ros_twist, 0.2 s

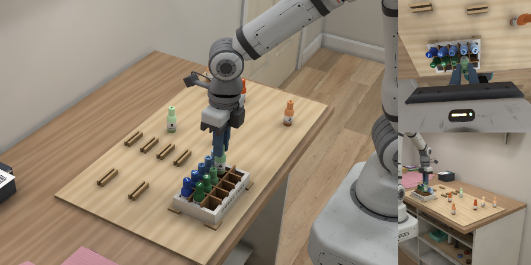R 399 196 130, 0 0 -100, 4 -100 0, 16. Camera -103 1093 894, 43 -69 -58, -84 -55 3

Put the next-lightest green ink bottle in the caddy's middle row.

twist: {linear: {x: -0.007, y: 0.001, z: -0.042}, angular: {x: 0.00, y: 0.00, z: 0.00}}
gripper: {position: 0.000}
